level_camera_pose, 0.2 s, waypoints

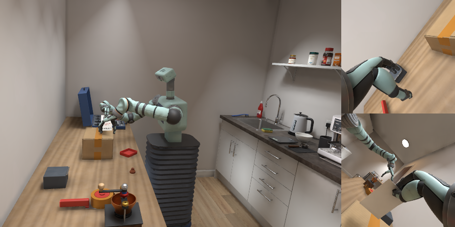R -429 452 1750, 20 64 -74, 16 -77 -62, 0, tips 12 39 102, 18 45 104, 3 46 104. L -333 453 1402, 0 100 0, 100 0 9, 61, tips 12 -3 104, 18 -76 105, 3 -76 105. Base. Camera 733, 2 21 98, 100 -9 0
R393613687520564426516423438000t500500500i500500500m500500500 L417613600500600500600500509061t500500500i500500500m500500500 B500500500

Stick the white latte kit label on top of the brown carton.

R393617688519564426517423438000t502518491i498478487m501489493 L417613600500600500600500509060m500499500
